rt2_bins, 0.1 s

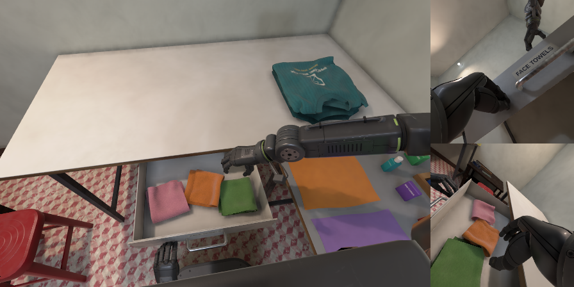R 394 -119 843, 3 10 -99, 34 93 10, 44, tips 12 11 104, 18 68 105, 3 68 105, -11 68 102, -23 69 92. L 241 100 709, 92 -9 -37, -37 0 -93, 0, tips 12 -34 105, 18 -40 105, 3 -40 105, -11 -42 102, -23 -44 92. Base. Head -9 54. Camera 119 -12 1393, 58 -9 -81, -15 -99 0

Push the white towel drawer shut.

0 128 128 128 128 128 128 115 128 128 128 128 128 128 128 128 128 128 128 128 128 128 128 134 128 128 128 128 128 255 128 129 128 128 128 128 128 128 128 128 128 128 128 128 128 128 128 128 128 128
